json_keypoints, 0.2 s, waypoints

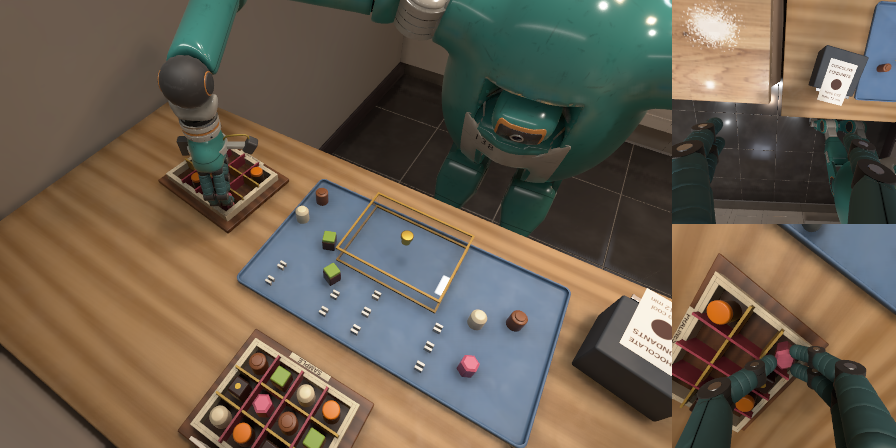R 502 -424 51, 0 -1 -100, 82 57 0, 13, tips 0 -16 145, 12 14 146, -12 14 147. L 341 440 295, 0 0 -100, 0 -100 0, 126, tips 0 75 145, 12 -74 147, -12 -74 147. Base. Camera 816 25 614, -51 -32 -80, -52 85 -1
{"right": {"points": [501.9, -422.9, 170.9, 488.6, -433.2, 50.9, 516.0, -414.3, 50.9], "thumb": [0.0, -16.3, 145.2], "index": [11.5, 14.1, 146.0], "middle": [-11.5, 14.1, 146.7]}, "left": {"points": [340.9, 439.8, 414.8, 341.0, 366.8, 294.8, 340.8, 512.9, 294.8], "thumb": [0.0, 75.1, 145.4], "index": [11.5, -74.1, 146.5], "middle": [-11.5, -74.1, 146.5]}, "base": [0.0, 0.0, 0.000]}

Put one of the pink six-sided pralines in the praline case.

{"right": {"points": [501.8, -422.9, 170.7, 489.1, -433.2, 50.7, 515.3, -414.1, 50.7], "thumb": [0.0, -15.9, 144.9], "index": [11.5, 15.1, 147.0], "middle": [-11.5, 13.3, 146.5]}, "left": {"points": [341.0, 439.7, 414.8, 341.0, 366.7, 294.8, 340.9, 512.8, 294.8]}, "base": [-0.1, -0.1, 0.000]}
